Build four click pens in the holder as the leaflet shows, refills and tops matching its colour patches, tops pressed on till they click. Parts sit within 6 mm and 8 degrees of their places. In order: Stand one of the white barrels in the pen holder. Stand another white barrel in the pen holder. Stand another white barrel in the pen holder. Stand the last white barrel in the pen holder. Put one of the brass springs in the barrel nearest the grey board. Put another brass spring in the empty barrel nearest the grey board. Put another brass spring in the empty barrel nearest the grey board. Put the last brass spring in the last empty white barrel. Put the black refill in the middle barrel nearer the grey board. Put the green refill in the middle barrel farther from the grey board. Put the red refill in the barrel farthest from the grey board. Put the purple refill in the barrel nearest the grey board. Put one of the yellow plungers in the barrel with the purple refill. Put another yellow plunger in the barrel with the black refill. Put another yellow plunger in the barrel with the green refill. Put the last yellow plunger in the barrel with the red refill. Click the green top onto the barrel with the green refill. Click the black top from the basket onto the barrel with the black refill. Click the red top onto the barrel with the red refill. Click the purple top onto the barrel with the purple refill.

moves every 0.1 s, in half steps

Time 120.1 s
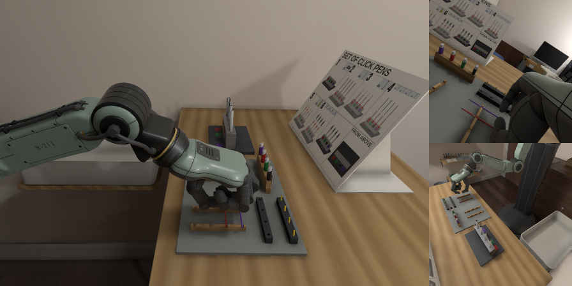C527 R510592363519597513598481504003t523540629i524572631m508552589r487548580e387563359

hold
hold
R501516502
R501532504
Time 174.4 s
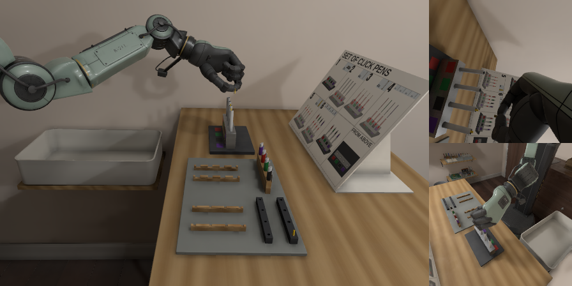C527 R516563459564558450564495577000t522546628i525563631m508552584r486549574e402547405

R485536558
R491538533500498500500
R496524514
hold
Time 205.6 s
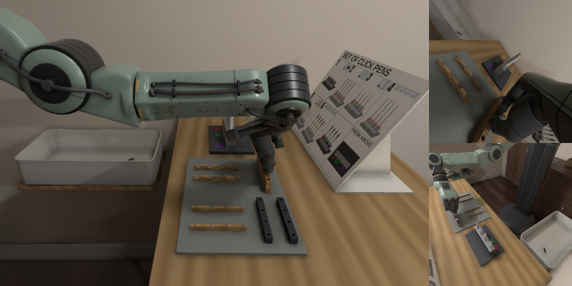C527 R533589403525596516479489597000t519543649i522569651m508553589r486548580e445533364

Rt500499500i500498500
Rt501503499i501495498m500500499r500500499
Rt501507498i501491497m500500496r500500496
Ri501493497
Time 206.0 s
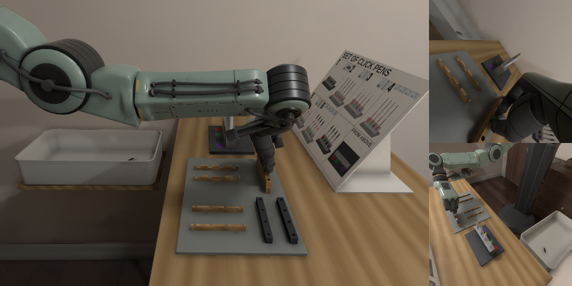C527 R533589403525596516479489597000t520543649i522567650m508553586r486548577e445533364

R500494500t501509498i501493498m500500496r500500496
R500486500m500500496r500500497
R500476500m500500496r500500497
R500466500t500507498m500500496r500501497
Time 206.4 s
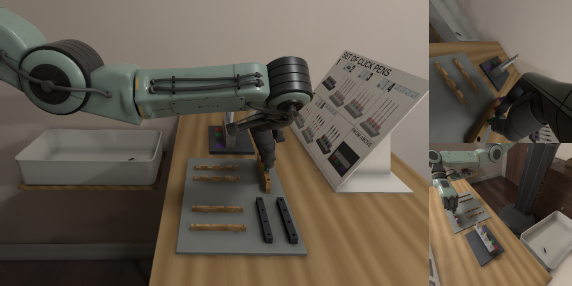C527 R534585403525596516479490597000t520544649i522568651m508553582r486548573e445533364

R500462500i501492497m500500496r500501497
R500460500r500501497
R500468500t501507498m500500497r500501497
hold
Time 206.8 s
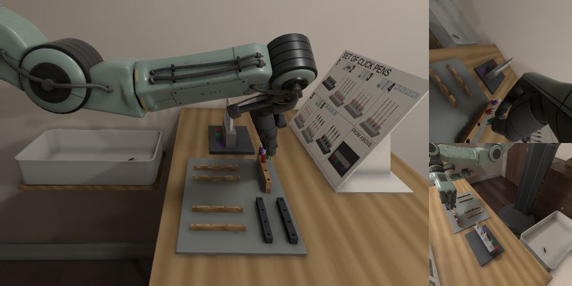C527 R534578403525595516479490597000t519543649i522568650m508553577r486550569e445533364

R499498502m500501498r500501498
hold
R500500500
R499488504500506500500
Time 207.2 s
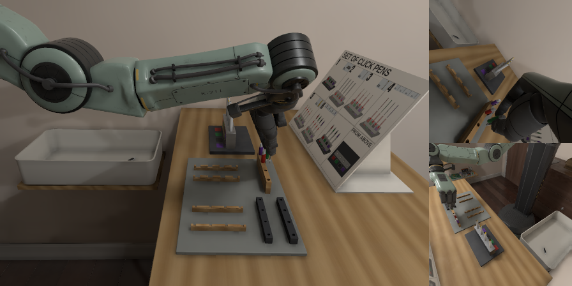C527 R534578403525596516480489597000t519543649i522568650m508554576r486551568e445532364

R497466512500518500500
R492448521500528500500
R491440527500534500500
R489442532499536502500
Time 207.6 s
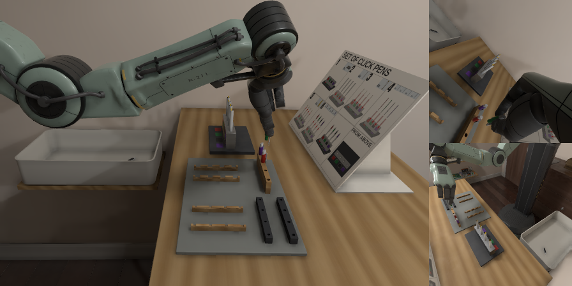C527 R532566407528596510501490599000t519543649i522568650m508554576r486551568e440540366

R490446539499536502500
R489452541498536501500
R486456544498536501500
R485462548500536500500
